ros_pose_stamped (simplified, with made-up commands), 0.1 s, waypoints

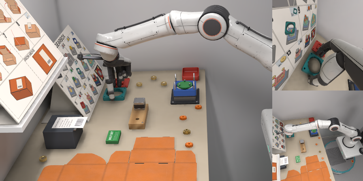R 774 -272 831, 0 0 -100, -1 -100 0, 99, tips 21 6 176, 34 127 178, 9 127 178, -14 57 94, -30 55 85. Base. Camera 423 1433 1677, 13 -89 -44, -99 -11 -9
pose: {position: {x: 0.7735, y: -0.2723, z: 0.8313}, orientation: {x: 1.000, y: -0.006, z: 0.001, w: 0.002}}
gripper: {position: 0.0994}
thumb: {thumb_x: 0.0209, thumb_y: 0.0062, thumb_z: 0.1765}
index: {index_x: 0.0339, index_y: 0.1268, index_z: 0.1780}
middle: {middle_x: 0.0091, middle_y: 0.1270, middle_z: 0.1780}
ring: {ring_x: -0.0142, ring_y: 0.0567, ring_z: 0.0942}
little: {little_x: -0.0301, little_y: 0.0552, little_z: 0.0846}
base: {forward: 0.0000, left: 0.0000, turn_left: 0.000}

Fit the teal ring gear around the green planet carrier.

pose: {position: {x: 0.7733, y: -0.2728, z: 0.8240}, orientation: {x: 1.000, y: 0.001, z: 0.000, w: -0.001}}
gripper: {position: 0.0990}
thumb: {thumb_x: 0.0210, thumb_y: 0.0059, thumb_z: 0.1764}
index: {index_x: 0.0339, index_y: 0.1270, index_z: 0.1780}
middle: {middle_x: 0.0091, middle_y: 0.1272, middle_z: 0.1780}
ring: {ring_x: -0.0143, ring_y: 0.0567, ring_z: 0.0943}
little: {little_x: -0.0299, little_y: 0.0559, little_z: 0.0836}
